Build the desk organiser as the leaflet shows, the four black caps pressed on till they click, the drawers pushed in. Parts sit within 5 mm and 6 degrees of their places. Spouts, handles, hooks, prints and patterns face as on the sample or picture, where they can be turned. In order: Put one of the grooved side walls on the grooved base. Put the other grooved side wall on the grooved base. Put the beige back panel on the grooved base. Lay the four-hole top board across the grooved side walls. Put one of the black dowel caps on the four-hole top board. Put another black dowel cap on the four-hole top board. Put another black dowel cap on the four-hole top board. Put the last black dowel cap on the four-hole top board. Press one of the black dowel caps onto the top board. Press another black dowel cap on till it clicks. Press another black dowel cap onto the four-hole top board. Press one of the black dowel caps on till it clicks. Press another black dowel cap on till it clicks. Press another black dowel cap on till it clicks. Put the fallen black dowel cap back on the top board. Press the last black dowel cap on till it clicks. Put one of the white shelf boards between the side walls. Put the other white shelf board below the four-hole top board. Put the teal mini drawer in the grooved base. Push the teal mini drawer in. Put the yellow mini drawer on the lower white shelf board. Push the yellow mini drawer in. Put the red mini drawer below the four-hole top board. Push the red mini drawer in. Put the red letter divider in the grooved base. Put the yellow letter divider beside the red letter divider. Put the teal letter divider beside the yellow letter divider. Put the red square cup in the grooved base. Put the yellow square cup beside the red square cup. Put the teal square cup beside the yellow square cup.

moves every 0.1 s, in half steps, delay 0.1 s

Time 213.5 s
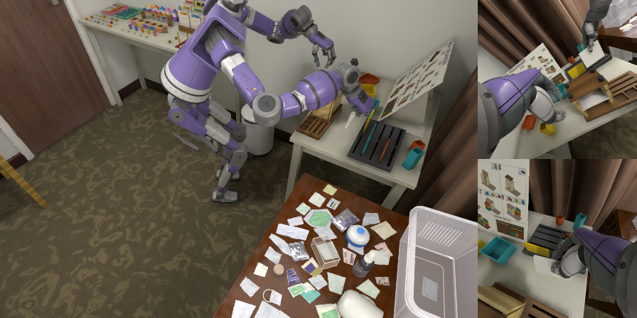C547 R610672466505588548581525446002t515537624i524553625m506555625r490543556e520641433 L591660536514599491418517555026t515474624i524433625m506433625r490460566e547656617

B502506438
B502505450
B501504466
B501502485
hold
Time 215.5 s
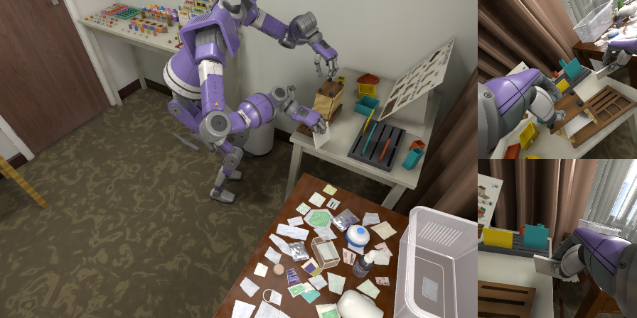C547 R577688460557582497558458430002t515537624i524553625m506554625r490543556e476656431 L588660516512599488430517569026t515474624i524433625m506433625r490459566e562656602

R469502559475506472500i498492497
R469498561475504472500t501513496
R468494565476504470500
R468492567476504470500
R467488571476502470500e498544551
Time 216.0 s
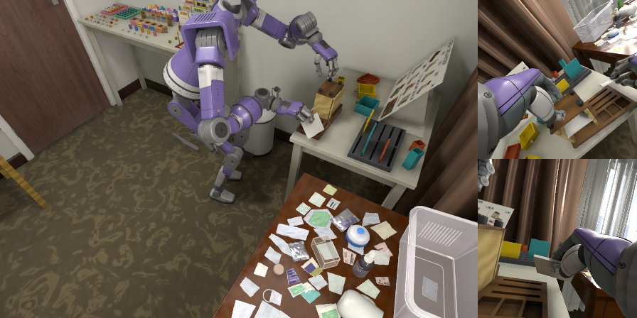C547 R568687476575562478540430440001t515537624i524553625m506554624r490543556e473670443 L588660516512599488430517569026t515474624i524433625m506433625r490459566e562656602

R464484574476500468500e501540551
R466480577478500469500e501536551
R464476584478498469500e503534554
R463472590478494471500e504528550
R462472594478490471500e506526548
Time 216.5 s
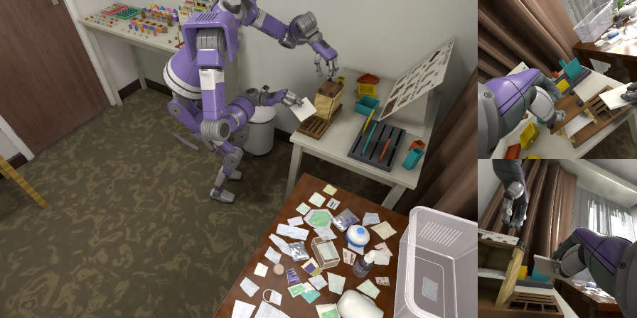C547 R559681496589533468518412457001t515538624i524553625m506554624r490543556e473681457 L588660516512599488430517569026t515474624i524433625m506433625r490459566e562656602

R465472597479488475500e509522547
R474476597480488479500e515520546
R496488595481486482500
R523504593481482484500
R557522571480482488500
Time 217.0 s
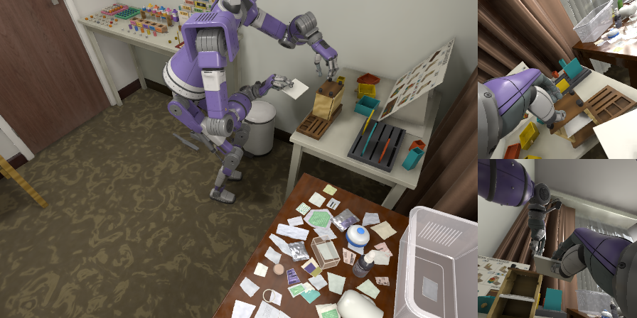C547 R554674522596509474502403475001t515538624i524553625m506554624r490543556e476687470 L588660516512599488430517569026t515474624i524433625m506433625r490459566e562656602

R579534543481482492500
R581534513484486497500
R569528494488490499500
R541516490
R517506495
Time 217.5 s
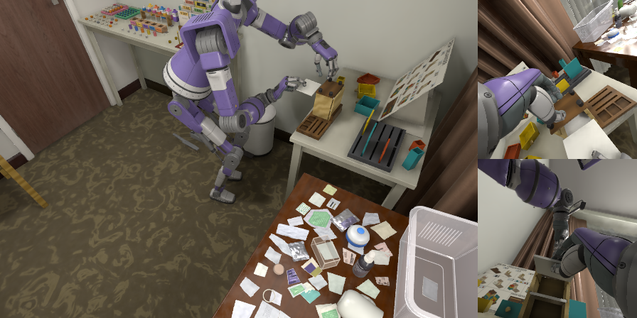C547 R572681530599500485499401489001t515538624i524553625m506554624r490543556e489687476 L588660516512599488430517569026t515474624i524433625m506433625r490459566e562656602

R504502499500500500500t501511496i499494497m500495497
Rt500509497i499495498m500496498
hold
Rm499495498
hold
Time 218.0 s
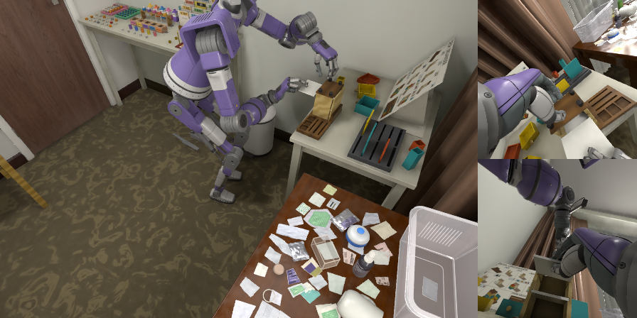C547 R573682530599500486499401489002t515537624i524554625m507555624r490543556e490687475 L588660516512599488430517569026t515474624i524433625m506433625r490459566e562656602

hold
R505500495494496499500
R508502489491494496500
R508502489493494496500
R506502493
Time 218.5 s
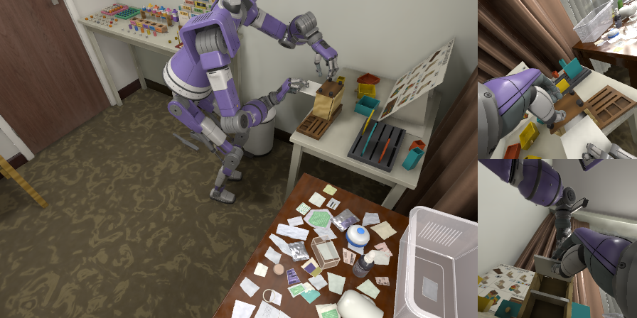C547 R574682529599499488498400493002t515537624i524554625m506555625r490543556e491686473 L588660516512599488430517569026t515474624i524433625m506433625r490459566e562656602

R505500497502500498500
R504502499
R502504498502500498500
R503504496502500498500
R503500496500502500500
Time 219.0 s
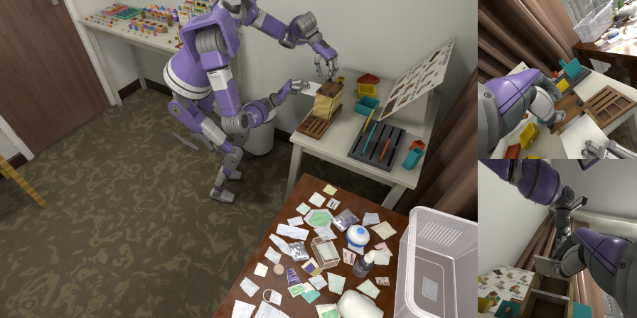C547 R575682528599497489496400492002t514537624i524554625m506555625r490543556e492686473 L588660516512599488430517569026t515474624i524433625m506433625r490459566e562656602

R503498495
R503500495495502503500
R503502496495500503500
R502502498495500503500
R502500498495500503500
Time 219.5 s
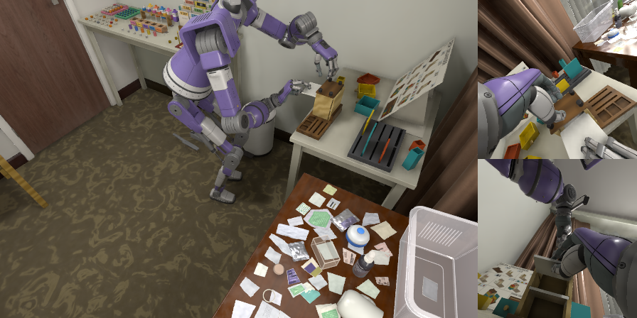C547 R576683527599498488497400494002t514537624i524554625m506555625r490543556e492685472 L588660516512599488430517569026t515474624i524433625m506433625r490459566e562656602

R508500502498506502500
R511498504502510498500
R507498504504508499500
R504500501
R500502500500502500500
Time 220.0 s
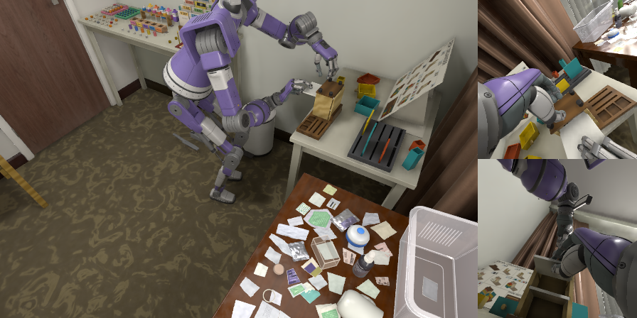C547 R577682527599499483498400495002t514537624i524554625m506555625r490543556e493686475 L588660516512599488430517569026t515474624i524433625m506433625r490459566e562656602

R500500500
hold
hold
R512500490
R525500481
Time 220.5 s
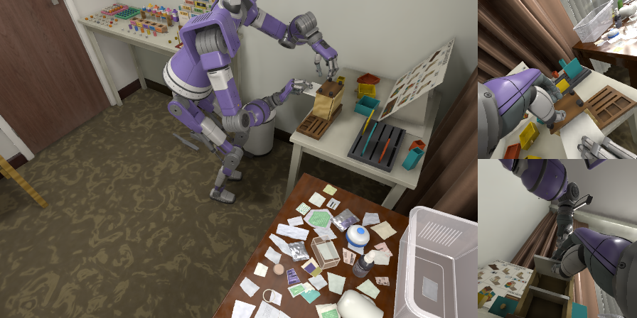C547 R577682527598499482498400495002t514537624i524554625m506555625r490543556e493686475 L588660516512599488430517569026t515474624i524433625m506433625r490459566e562656602

R532500476
R529500478502500500500t501506498i499496499m500496498
R519500488t500502499i500499499m500499499
Rt500499500i500501500m500501500
Rt500499500i500502500
